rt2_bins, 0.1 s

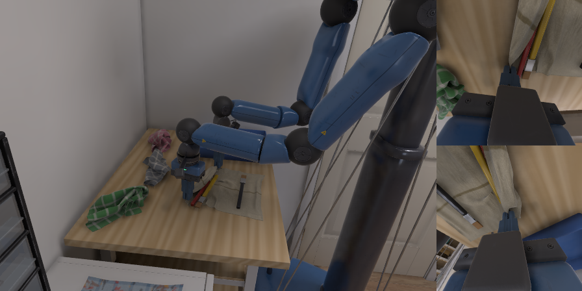R 441 -112 46, 0 0 -100, 86 -51 0, 1. L 539 67 28, 0 0 -100, -93 37 0, 2. Base. Camera 480 828 583, -3 -90 -44, -100 0 6

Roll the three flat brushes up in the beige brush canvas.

0 133 126 130 128 128 132 255 130 128 129 128 128 129 255 128 128 128
